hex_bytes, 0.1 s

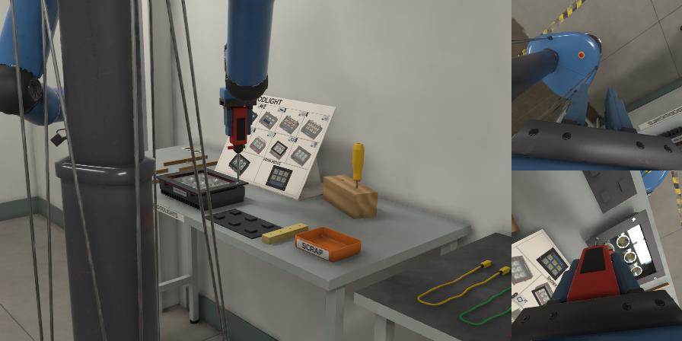R -49 343 1736, 0 100 -1, -93 -1 -36, 46. L -388 442 1462, 0 100 0, 10 0 99, 28. Base. Camera 557, 0 26 97, 100 0 0

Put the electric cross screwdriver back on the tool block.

83A77C7CE8008008009D5800800800800800800B28800800800
